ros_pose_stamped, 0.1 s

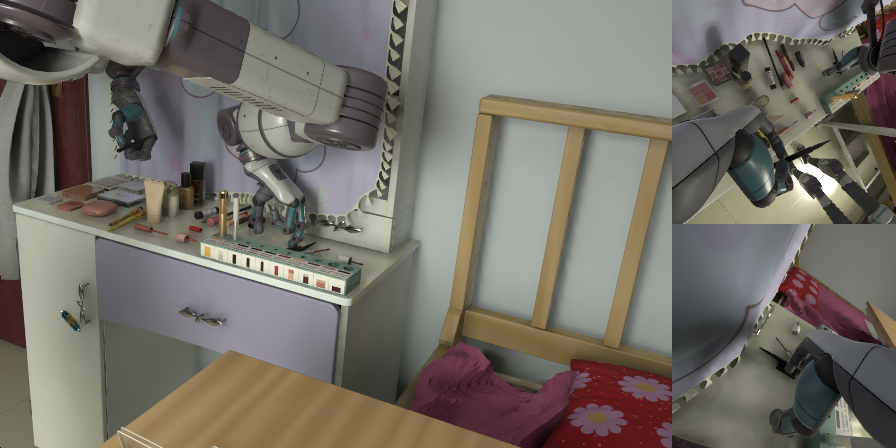R 719 -80 29, 0 13 -99, -1 -99 -13, 44, tips 20 14 150, 22 102 151, 9 54 92. L 604 265 173, -86 -34 -39, -49 28 83, 0, tips 25 -46 133, 29 -68 136, 9 -56 79. Base. Camera -440 -879 551, 82 46 -33, 51 -86 8
right_pose: {position: {x: 0.7185, y: -0.0795, z: 0.0290}, orientation: {x: -0.998, y: 0.003, z: -0.001, w: 0.064}}
right_gripper: {position: 0.0438}
right_thumb: {thumb_x: 0.0195, thumb_y: 0.0140, thumb_z: 0.1502}
right_index: {index_x: 0.0216, index_y: 0.1022, index_z: 0.1511}
right_middle: {middle_x: 0.0090, middle_y: 0.0542, middle_z: 0.0925}
left_pose: {position: {x: 0.6039, y: 0.2651, z: 0.1726}, orientation: {x: 0.566, y: -0.612, z: -0.199, w: 0.516}}
left_gripper: {position: 0.0000}
left_thumb: {thumb_x: 0.0249, thumb_y: -0.0460, thumb_z: 0.1331}
left_index: {index_x: 0.0286, index_y: -0.0681, index_z: 0.1361}
left_middle: {middle_x: 0.0086, middle_y: -0.0558, middle_z: 0.0791}
base: {forward: 0.0000, left: 0.0000, turn_left: 0.000}

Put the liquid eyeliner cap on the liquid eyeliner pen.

right_pose: {position: {x: 0.7182, y: -0.0771, z: 0.0280}, orientation: {x: -0.998, y: 0.005, z: -0.001, w: 0.062}}
right_gripper: {position: 0.0440}
right_thumb: {thumb_x: 0.0195, thumb_y: 0.0139, thumb_z: 0.1502}
right_index: {index_x: 0.0215, index_y: 0.1017, index_z: 0.1513}
right_middle: {middle_x: 0.0090, middle_y: 0.0550, middle_z: 0.0917}
left_thumb: {thumb_x: 0.0262, thumb_y: -0.0533, thumb_z: 0.1299}
left_index: {index_x: 0.0295, index_y: -0.0590, index_z: 0.1306}
left_middle: {middle_x: 0.0086, middle_y: -0.0558, middle_z: 0.0790}
base: {forward: 0.0001, left: 0.0000, turn_left: 0.000}
